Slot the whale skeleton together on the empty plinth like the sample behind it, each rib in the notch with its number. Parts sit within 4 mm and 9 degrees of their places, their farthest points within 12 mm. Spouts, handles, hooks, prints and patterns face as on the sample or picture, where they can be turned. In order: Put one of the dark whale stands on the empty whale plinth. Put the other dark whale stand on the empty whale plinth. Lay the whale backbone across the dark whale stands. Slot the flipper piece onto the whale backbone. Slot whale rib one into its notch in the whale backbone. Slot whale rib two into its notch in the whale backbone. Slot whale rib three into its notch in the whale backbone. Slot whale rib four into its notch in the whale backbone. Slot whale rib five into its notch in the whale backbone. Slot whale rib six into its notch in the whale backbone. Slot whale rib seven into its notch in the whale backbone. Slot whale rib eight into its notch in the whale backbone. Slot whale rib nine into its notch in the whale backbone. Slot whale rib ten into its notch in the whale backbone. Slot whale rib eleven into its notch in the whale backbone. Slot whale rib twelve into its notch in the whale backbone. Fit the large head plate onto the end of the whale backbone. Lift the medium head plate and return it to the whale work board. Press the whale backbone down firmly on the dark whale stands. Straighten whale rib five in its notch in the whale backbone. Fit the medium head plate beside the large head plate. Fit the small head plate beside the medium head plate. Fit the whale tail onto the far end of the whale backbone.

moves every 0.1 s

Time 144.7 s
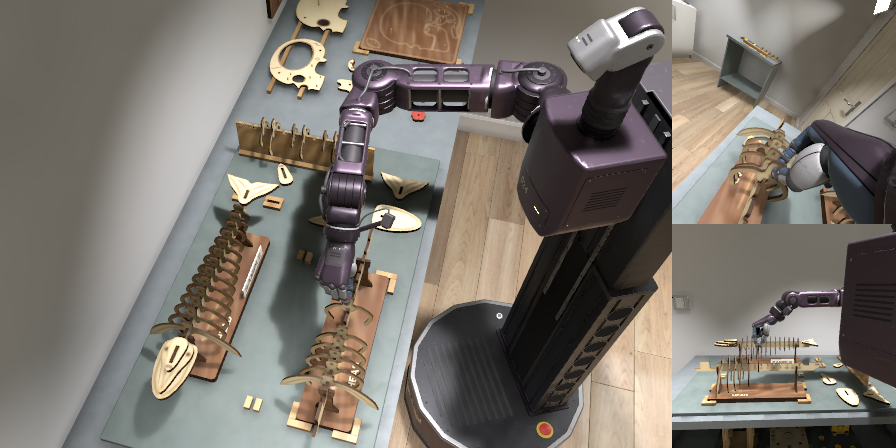C554 R500768398515598484464491407000t513534604i514546606m506538553r491536547l482535543e515723493

R496513486
R499505493
hold
R501500500
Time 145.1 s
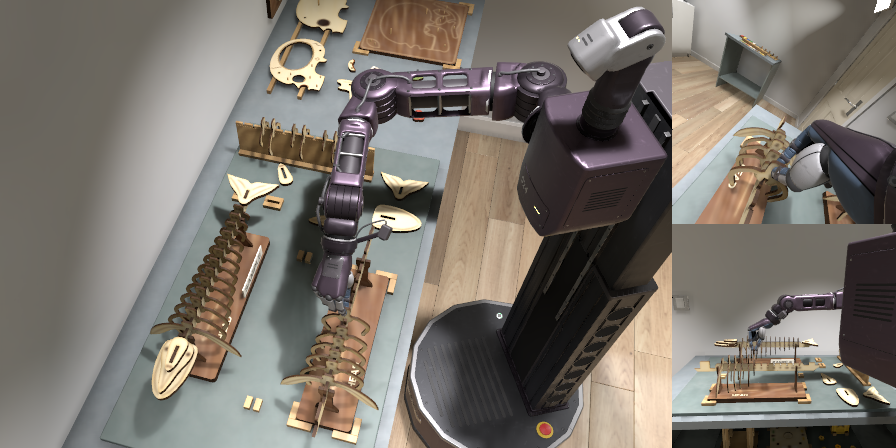C554 R499770395514598484464490407000t513534604i514546606m506538553r491536547l482535543e515725489

hold
R501500500500500501500
R502503500500500503500
R503506501501501504500
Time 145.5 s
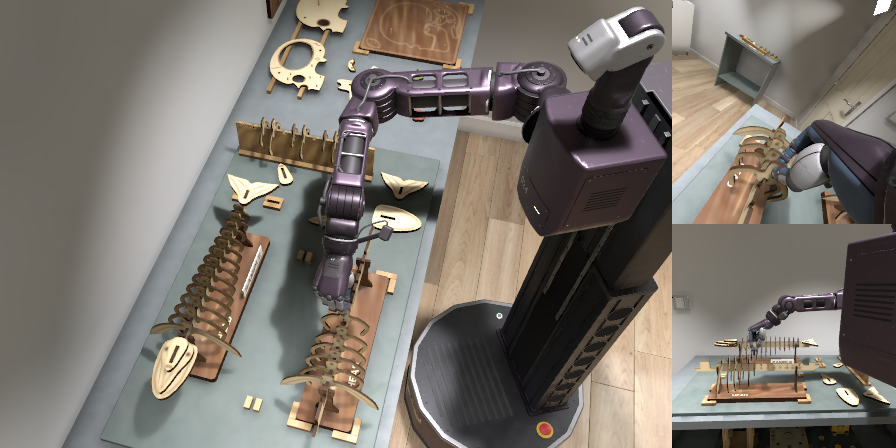C554 R499771396511598484464489407000t513534604i514546606m506538553r491536547l482535543e515726490

R503505501
R502503500
R501502500
R501503499t503509497i501488495
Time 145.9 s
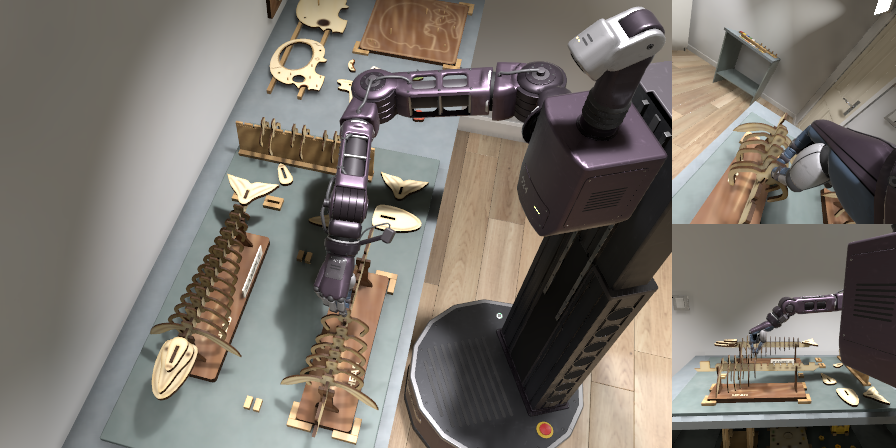C554 R499773396510598485463489408000t513534604i514546606m506538553r491536547l482535543e515726490

R501504499
R501505499
R501505499
R502506499
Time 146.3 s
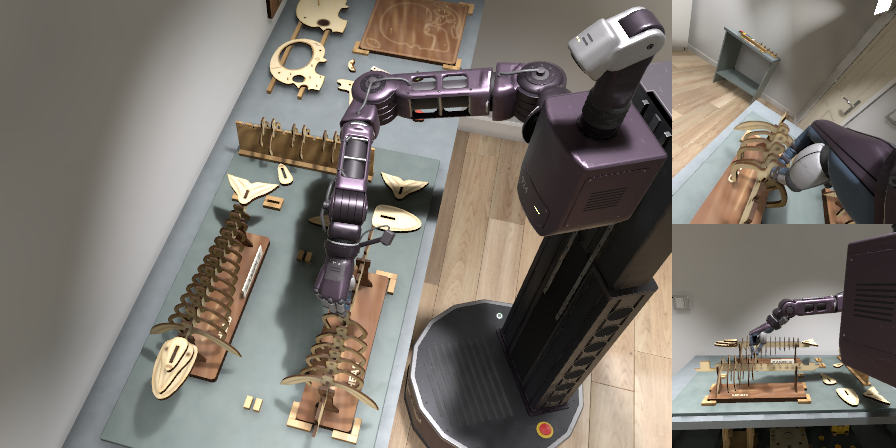C554 R499774396510598485463489408000t514534604i514545605m506538553r491536547l482535543e516727490

hold
R501504500
hold
hold
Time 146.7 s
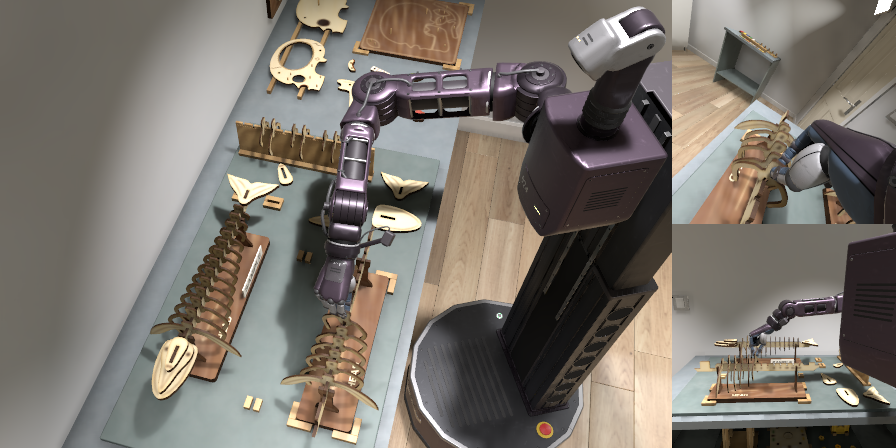C554 R499775396510598484463489408000t515533604i514545605m506538553r491536547l482535543e516728490

R501502499500498500500
R501501499500495499500e499497498
R501501498501494499500
R500502498501494499500t500510496i502490496
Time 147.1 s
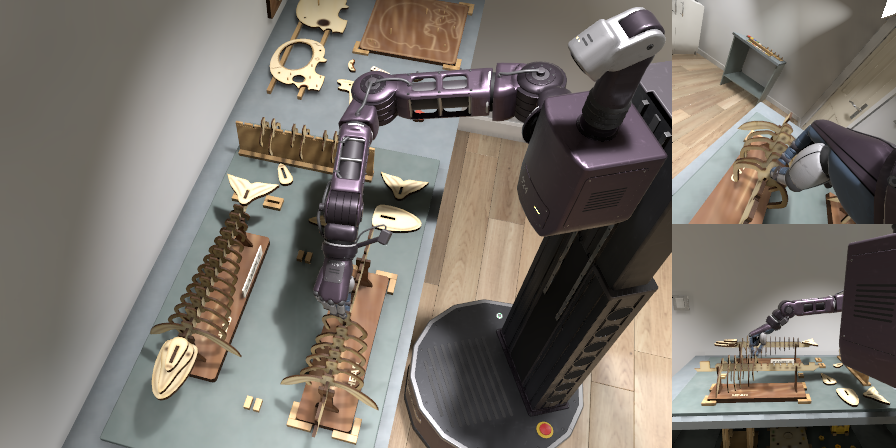C554 R499775396512598485469490405000t515533604i514545605m506538553r491536547l482535543e515727489

R500501499500494499500
R501501499500494499500
hold
hold
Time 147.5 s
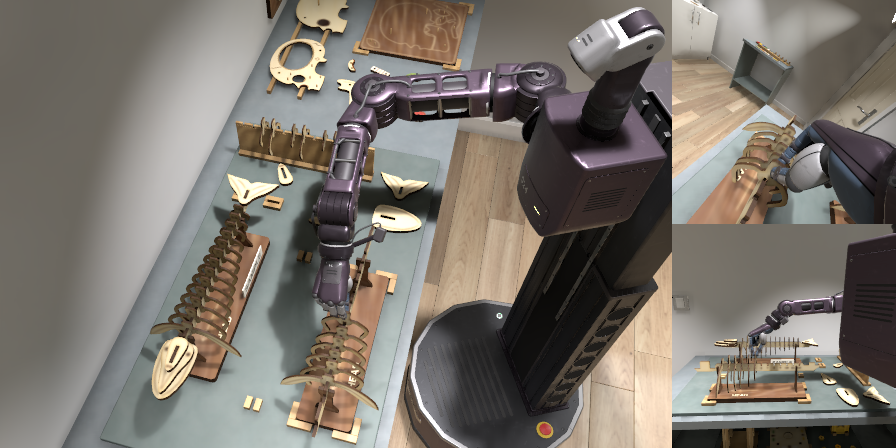C554 R499775396514598486475490404000t514534604i514545605m506538553r491536547l482535543e515728488

hold
R502503499500499501500t501515494i502484493
R502505499500498501500t501517493i503482492
R501506499t501518493i502481491
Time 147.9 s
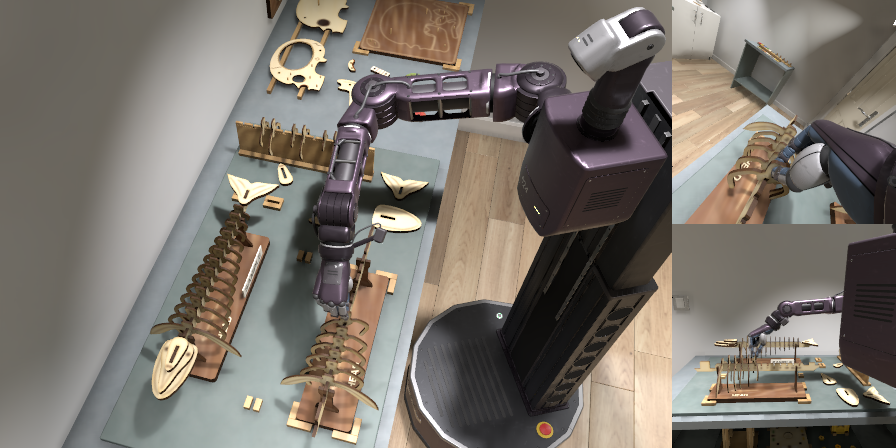C554 R499776396513598486477489403000t513535604i516545605m506538553r491536547l482535543e515728488

R501507499t502517493
R501508499
R501508499
R501508499
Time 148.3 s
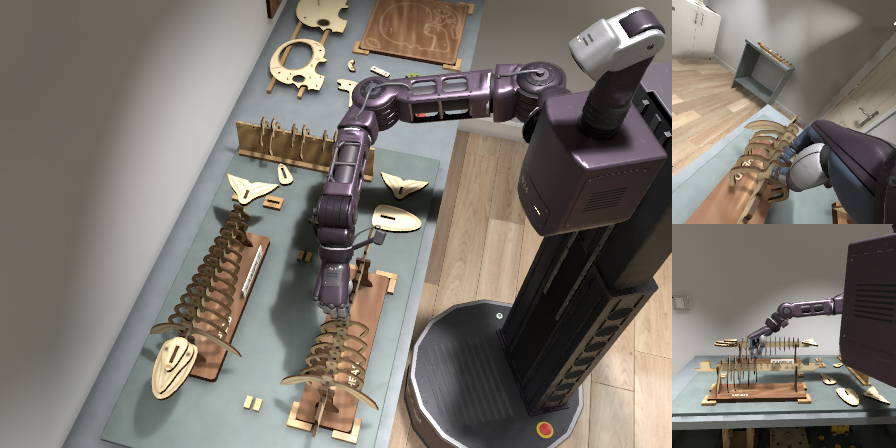C554 R499778396513598486477489403000t513535604i515545605m506538553r491536547l482535543e516730488

R501508499
R501509499
R501509499
hold
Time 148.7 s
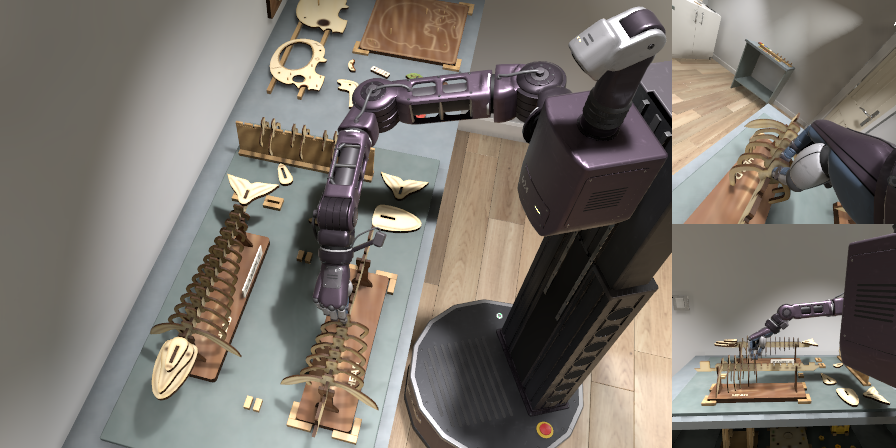C554 R499779396513598486477489403000t513535604i515545605m506538553r491536547l482535543e516730488

R501506500
hold
Rt504516493
Rt504519491i503478488
R502505501500505501500t505523489i504475486
R503505501498510501500
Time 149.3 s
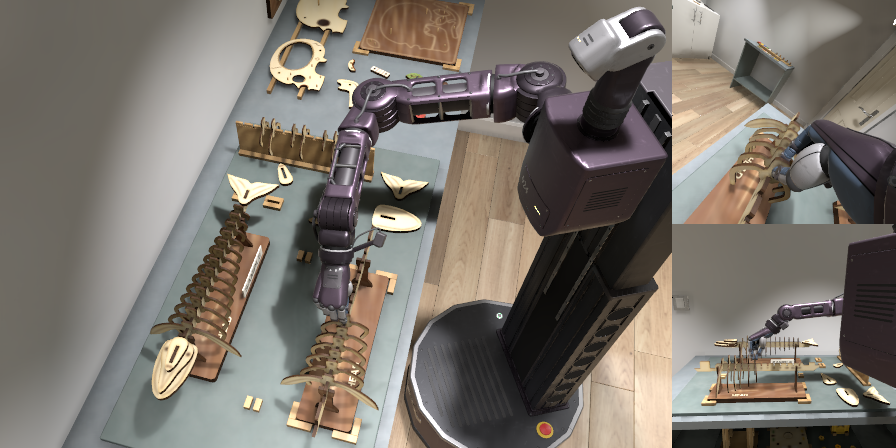C554 R499779396512598485474489404000t513535604i515545605m506538553r491536547l482535543e516730488

R503507501498508501500i505474485
R502508500t505523488
R501508500501501500500
R501508500
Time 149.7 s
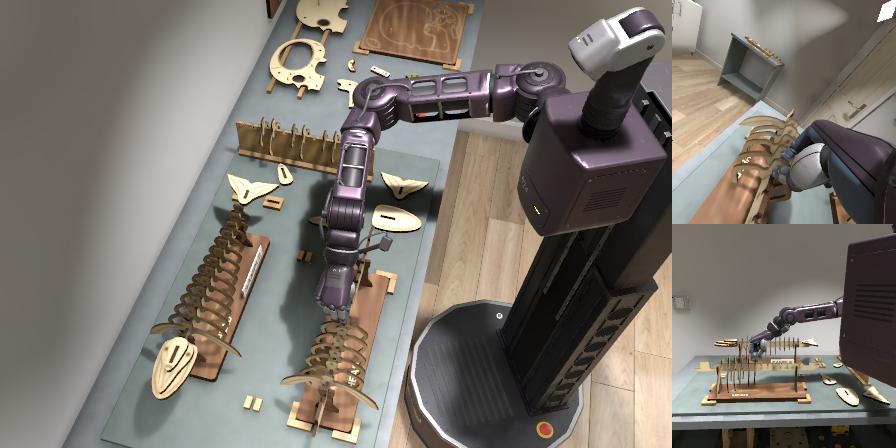C554 R499781396510598482468486406000t513535604i514545605m506538553r491536547l482535543e516731490

hold
R501506500
hold
hold
R501505500t503512495i503486494
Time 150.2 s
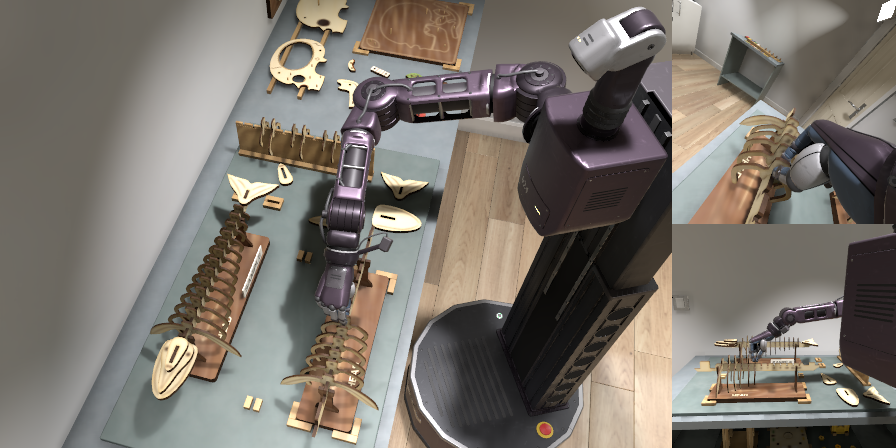C554 R499781396510598482468486406000t512535603i514545605m506538553r491536547l482535543e516732490

R501504501t500499500i500499500
R502502502t500498500i499502500e500497503
R502500502t499495500i496503499e500497503
R501498501t500495500i499503499e500497502
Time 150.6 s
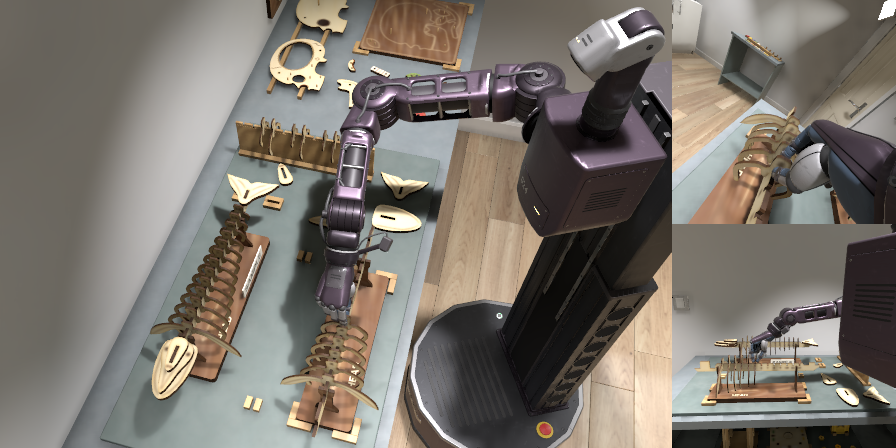C554 R499782397510598483468487406000t513534603i514549606m506538553r491536547l482535543e516731490

Ri499501499
Rt500498500
hold
Ri499499499
hold
R502500499
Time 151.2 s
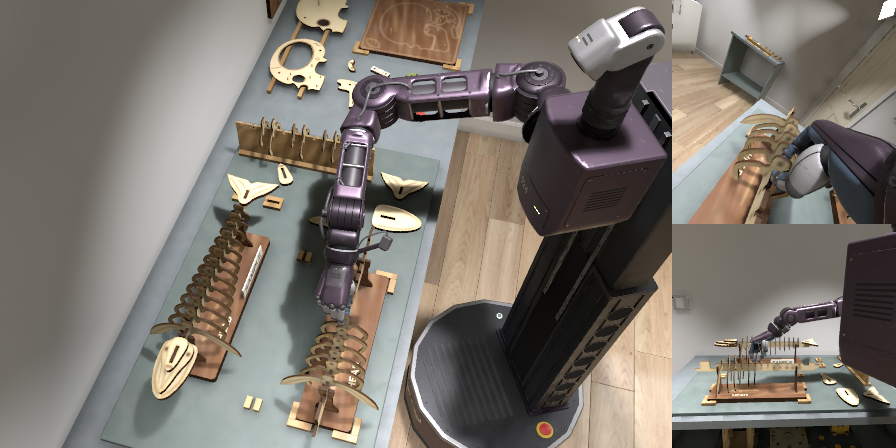C554 R499781397510598483468487406002t513530603i513551605m506538553r491536547l482535543e516731490

R503500500
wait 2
Ri500498500
hold
R502496499
